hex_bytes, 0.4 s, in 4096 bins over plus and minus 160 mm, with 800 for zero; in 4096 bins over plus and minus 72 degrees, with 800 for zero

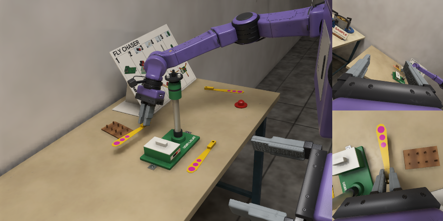R -126 606 1036, -29 90 -33, -76 0 65, 14. L 96 322 378, -85 7 52, 45 -43 78, 94. Base. Camera 670, -4 48 88, 100 8 0

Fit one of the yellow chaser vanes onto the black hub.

A4E85034D7857FE8EAFEE800800800800800800000800800800
